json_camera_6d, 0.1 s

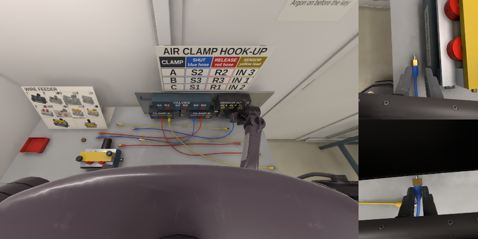R 370 11 819, 0 23 97, 100 0 0, 12. L -396 302 664, -38 27 89, 13 -93 34, 22. Base. Head 0 60. Camera 777, 0 -50 -87
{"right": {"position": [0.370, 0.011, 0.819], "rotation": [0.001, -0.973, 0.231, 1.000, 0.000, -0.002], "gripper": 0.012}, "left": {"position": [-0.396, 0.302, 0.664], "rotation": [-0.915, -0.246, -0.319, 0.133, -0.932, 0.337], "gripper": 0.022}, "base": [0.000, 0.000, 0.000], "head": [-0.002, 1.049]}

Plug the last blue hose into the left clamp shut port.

{"right": {"position": [0.371, 0.001, 0.822], "rotation": [0.000, -0.974, 0.225, 1.000, 0.000, -0.002], "gripper": 0.000}, "left": {"position": [-0.396, 0.302, 0.664], "rotation": [-0.915, -0.246, -0.319, 0.133, -0.932, 0.338], "gripper": 0.022}, "base": [0.000, 0.000, 0.000], "head": [-0.004, 1.046]}
